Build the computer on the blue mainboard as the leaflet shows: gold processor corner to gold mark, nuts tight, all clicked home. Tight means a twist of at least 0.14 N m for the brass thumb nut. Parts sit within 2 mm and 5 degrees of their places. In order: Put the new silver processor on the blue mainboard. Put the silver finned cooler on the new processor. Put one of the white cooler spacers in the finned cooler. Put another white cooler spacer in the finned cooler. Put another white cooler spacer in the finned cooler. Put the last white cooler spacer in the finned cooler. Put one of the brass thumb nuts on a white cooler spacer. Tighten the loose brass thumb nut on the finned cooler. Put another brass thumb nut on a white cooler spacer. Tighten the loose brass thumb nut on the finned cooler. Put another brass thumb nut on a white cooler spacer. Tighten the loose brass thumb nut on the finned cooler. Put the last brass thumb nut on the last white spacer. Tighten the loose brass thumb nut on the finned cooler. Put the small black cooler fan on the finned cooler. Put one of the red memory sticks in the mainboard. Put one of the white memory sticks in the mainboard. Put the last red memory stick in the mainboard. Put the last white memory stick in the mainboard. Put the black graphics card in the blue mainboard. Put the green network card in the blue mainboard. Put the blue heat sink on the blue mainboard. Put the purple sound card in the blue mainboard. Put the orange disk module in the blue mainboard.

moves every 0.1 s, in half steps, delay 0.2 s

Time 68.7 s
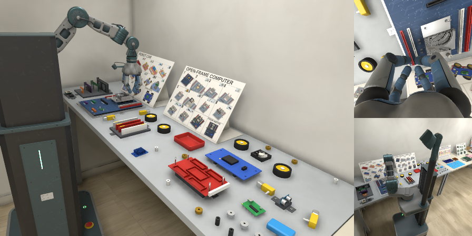C523 R438614610499600499545501589019t500481658i519500657m500519657r481500657e376518589

R540506389500534498500
R542508388498532498500
R542508388498532500500
R542506388500534500500
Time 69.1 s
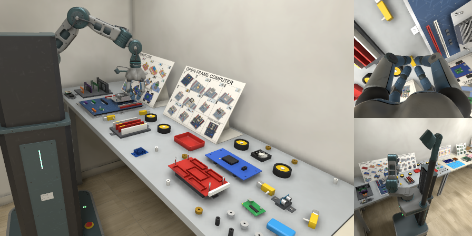C523 R448615583500600499568501573019t500481658i519500657m500519657r481500657e384518577

R542506388500534500500
R542508388500532498500
R542508388500532498500
R542506388500534500500
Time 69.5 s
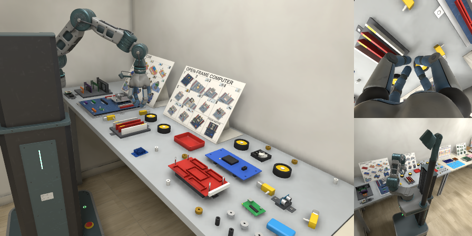C523 R457617559499600499584501554019t500481658i519500657m500519657r481500657e393520567

R542506388500534500500
R542508388498532498500
R540506389498532498500e544530445
R542506390500532498500
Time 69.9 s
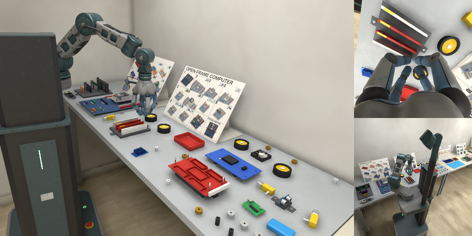C523 R466618534499600499595501532019t500481658i519500657m500519657r481500657e403524555

R542508388500534498500
R542508388500534500500
R539506395500532500500
R536506402500528498500
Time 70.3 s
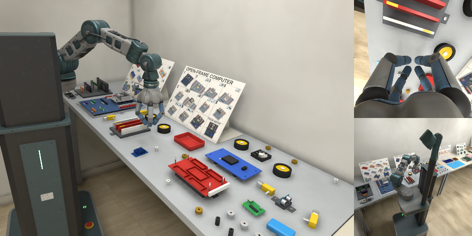C523 R474620510499600500600501507019t500481658i519500657m500519657r481500657e414532541

R530506419500522498500
R521504440500518498500
R515502463500512498500
R507500481500506498500
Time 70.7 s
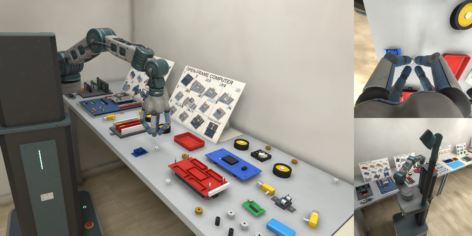C523 R480621494499600500600501491019t500481658i519500657m500519657r481500657e420536530

hold
R500500498
hold
hold
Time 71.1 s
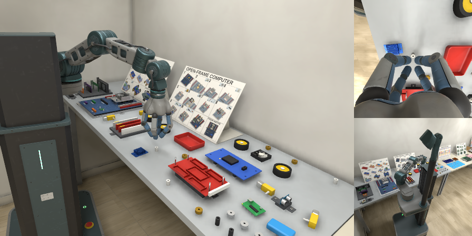C523 R482621490500600500599500487019t500481658i519500657m500519657r481500657e422538526

R500508500t500495500i505500501m500505500r495500500
R500520500
R502540498m500504500
R502554498i502500500
R502554500
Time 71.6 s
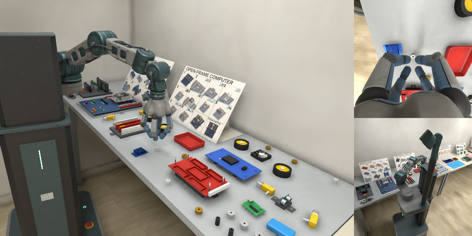C523 R482624490500600500599500487027t500477658i522500658m500523657r478500657e423540526

R500546500
R500532500
R500518500
R500508500
